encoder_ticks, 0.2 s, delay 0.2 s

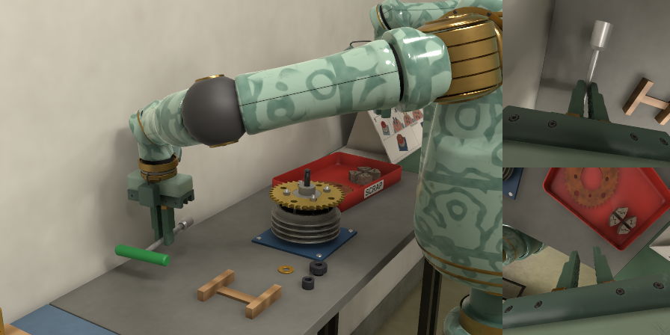R joints 93 70 -90 129 123 -108 48, 359 -296 1052, 0 0 -100, 71 -70 0, 23. L joints 80 40 -95 75 110 -86 -21, 533 272 906, -2 -3 -100, -99 -13 2, 8. Torso joints 390. Base. Camera -196 1081 1402, 53 -79 -32, -83 -56 0
3102,2848,1029,3510,3451,814,2591,23,2960,2501,963,2900,3300,1067,1804,8,390,0,0,2048

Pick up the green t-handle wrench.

3095,2853,1054,3517,3451,859,2542,63,3064,2541,928,3024,3492,1079,2395,0,392,0,0,2048
